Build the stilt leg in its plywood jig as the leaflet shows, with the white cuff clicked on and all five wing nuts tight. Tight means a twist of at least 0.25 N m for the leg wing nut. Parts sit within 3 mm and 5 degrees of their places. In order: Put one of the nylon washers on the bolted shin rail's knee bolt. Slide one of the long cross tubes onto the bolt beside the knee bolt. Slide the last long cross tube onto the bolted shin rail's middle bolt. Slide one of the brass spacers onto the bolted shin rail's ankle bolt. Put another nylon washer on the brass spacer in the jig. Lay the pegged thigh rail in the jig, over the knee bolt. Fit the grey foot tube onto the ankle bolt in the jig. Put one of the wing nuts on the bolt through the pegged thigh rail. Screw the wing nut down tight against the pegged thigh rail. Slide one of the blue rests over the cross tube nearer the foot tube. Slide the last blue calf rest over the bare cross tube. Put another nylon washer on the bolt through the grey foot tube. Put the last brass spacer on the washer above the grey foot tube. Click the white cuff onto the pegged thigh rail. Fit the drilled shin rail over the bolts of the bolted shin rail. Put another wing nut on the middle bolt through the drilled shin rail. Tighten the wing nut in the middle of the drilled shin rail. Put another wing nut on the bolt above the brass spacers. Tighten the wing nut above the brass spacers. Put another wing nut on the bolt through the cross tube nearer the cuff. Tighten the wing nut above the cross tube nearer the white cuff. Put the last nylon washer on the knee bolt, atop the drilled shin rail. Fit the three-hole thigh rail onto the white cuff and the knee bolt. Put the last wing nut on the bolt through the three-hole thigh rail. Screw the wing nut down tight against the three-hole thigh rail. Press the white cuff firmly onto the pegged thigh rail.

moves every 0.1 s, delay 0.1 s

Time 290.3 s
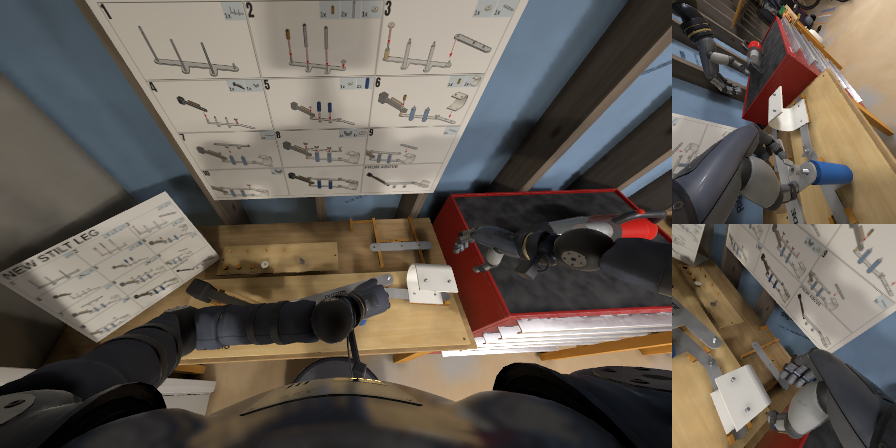C554 R586632318491600499454497589047t515515624i521578626m504578625r488579622l472581610e636541241 L519650294492594533405503469021t515478624i515429625m507455563r490458556l478458551e421621272

L500503499
L500504499
L500505500
L500506500
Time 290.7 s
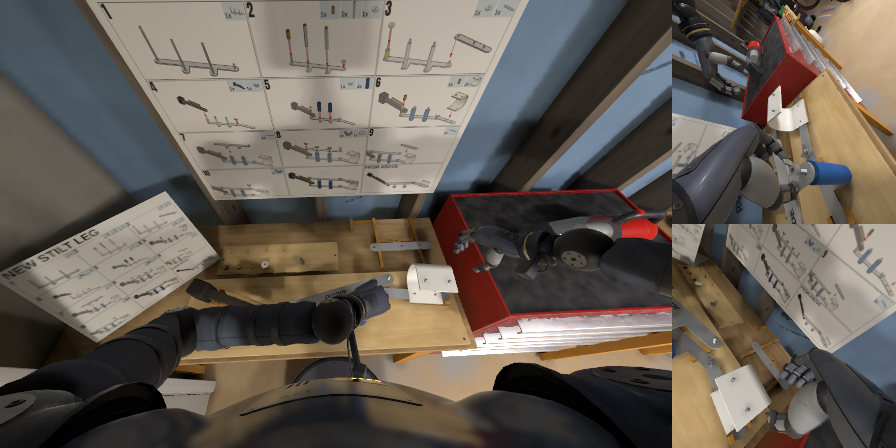C554 R586632318491600499454497589047t515515624i521578626m504578625r488579622l472581610e637541241 L520651294492594533405503469021t515478624i515429625m507455563r490458556l478458551e421621272

L499506500
L499505500
L500506500
L500506500
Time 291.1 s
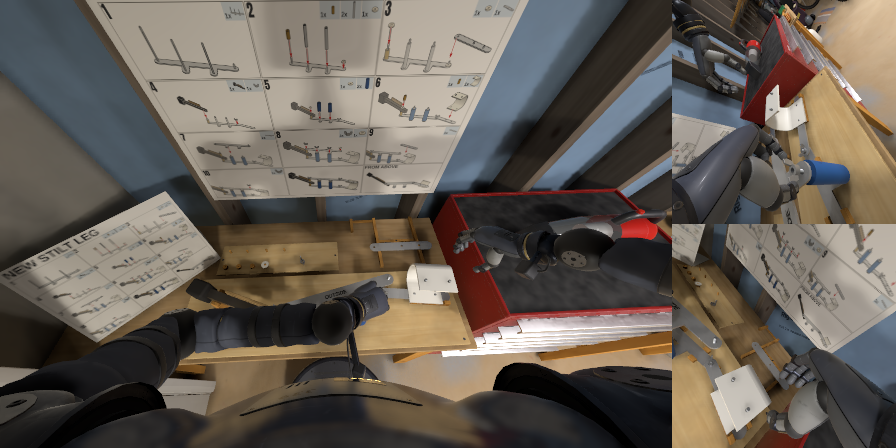C554 R586632318491600499454497589047t515515624i521578626m504578625r488579622l472581610e637541241 L519653294492594533405503469021t515478624i515429625m507455563r490458556l478458551e421621271

L500504500
hold
hold
L500502501
